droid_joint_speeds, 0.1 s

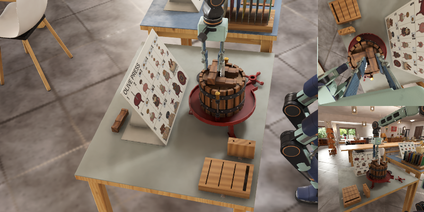R joints -40 31 -7 79 5 69 -58, 487 323 298, 1 2 -100, 100 -1 1, 37. Torso joints 317. Base. Camera 270 1527 1274, 25 -68 -69, -96 -26 -9

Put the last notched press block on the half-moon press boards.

[0.00, 0.00, 0.00, -0.03, 0.00, 0.03, 0.01, 0.73, 0.000, 0.000, 0.000, 0.00]
